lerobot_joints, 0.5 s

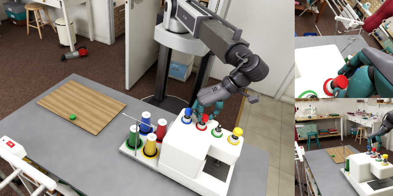R joints -45 93 238 -36 -97 95, 638 426 274, 0 1 -100, 60 -80 -1, 27, tips 15 23 122, 24 64 123, 6 65 123, -8 28 65, -17 31 56. Torso joints 694. Base. Camera 1201 523 798, -65 -39 -65, -56 82 6
{"j1.pos": -44.5, "j2.pos": 93.4, "j3.pos": 237.6, "j4.pos": -36.5, "j5.pos": -97.2, "j6.pos": 94.6, "grip.pos": 29, "thumb_x.pos": 14.9, "thumb_y.pos": 22.7, "thumb_z.pos": 121.8, "index_x.pos": 23.8, "index_y.pos": 63.8, "index_z.pos": 123.1, "middle_x.pos": 6.4, "middle_y.pos": 64.8, "middle_z.pos": 122.8, "ring_x.pos": -8.2, "ring_y.pos": 28.4, "ring_z.pos": 65.3, "little_x.pos": -17.0, "little_y.pos": 30.7, "little_z.pos": 56.4, "t1.pos": 694.3, "forward.pos": 0.0, "left.pos": 0.0, "turn_left.pos": 0.0}

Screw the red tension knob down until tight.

{"j1.pos": -39.5, "j2.pos": 93.8, "j3.pos": 144.1, "j4.pos": -20.8, "j5.pos": -62.6, "j6.pos": 36.4, "grip.pos": 39, "thumb_x.pos": 14.8, "thumb_y.pos": 22.1, "thumb_z.pos": 121.8, "index_x.pos": 23.9, "index_y.pos": 73.8, "index_z.pos": 123.3, "middle_x.pos": 6.4, "middle_y.pos": 73.0, "middle_z.pos": 122.9, "ring_x.pos": -8.1, "ring_y.pos": 29.8, "ring_z.pos": 72.0, "little_x.pos": -17.1, "little_y.pos": 30.6, "little_z.pos": 64.8, "t1.pos": 694.3, "forward.pos": 0.0, "left.pos": 0.0, "turn_left.pos": 0.0}
